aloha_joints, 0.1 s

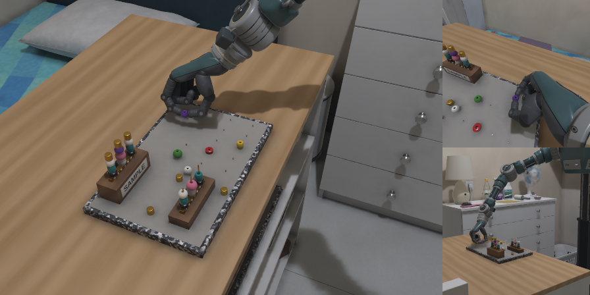R joints 64 32 -118 50 6 11 122, 643 -162 36, -4 45 -89, 100 8 0, 4, tips 18 32 106, 19 58 108, 6 43 70, -10 41 62, -21 40 56. Torso joints 870. Base. Camera 276 401 571, 33 -66 -68, -90 -45 -1
[1.119, 0.552, -2.056, 0.873, 0.111, 0.188, 2.130, 0.04, 0.018, 0.032, 0.106, 0.019, 0.058, 0.108, 0.006, 0.043, 0.070, -0.010, 0.041, 0.062, -0.021, 0.040, 0.056, 0.870, 0.000, 0.000, 0.000]

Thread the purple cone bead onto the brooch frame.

[1.191, 0.564, -2.116, 1.032, 0.066, 0.192, 2.101, 0.01, 0.018, 0.033, 0.106, 0.019, 0.056, 0.108, 0.006, 0.043, 0.070, -0.010, 0.041, 0.062, -0.021, 0.040, 0.056, 0.870, 0.000, 0.000, 0.000]
